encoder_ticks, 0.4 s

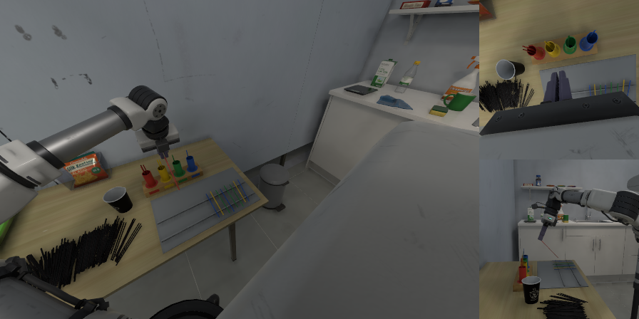R joints -39 109 77 107 88 88 116, 750 -146 218, 37 -2 -93, -11 -99 -2, 3. Torso joints 518. Base. Camera 234 -56 570, 58 -50 -64, -66 -75 0
1603,3289,2922,3269,3049,3048,3364,3,518,0,0,2048

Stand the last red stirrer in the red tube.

1529,3269,2865,3324,3220,2997,3358,0,519,0,0,2048
